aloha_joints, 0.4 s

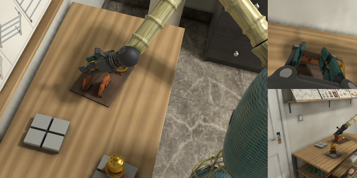R joints 118 24 54 112 53 61 105, 823 -10 113, 74 -2 -67, -2 -100 0, 51. Torso joints 478. Base. Camera 299 1097 1473, 17 -62 -77, -91 -40 11
[2.065, 0.418, 0.947, 1.955, 0.920, 1.064, 1.836, 0.45, 0.478, 0.000, 0.000, 0.000]

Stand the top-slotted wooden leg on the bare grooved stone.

[2.100, 0.334, 1.004, 1.890, 1.027, 1.069, 1.774, 0.34, 0.478, 0.000, 0.000, 0.000]
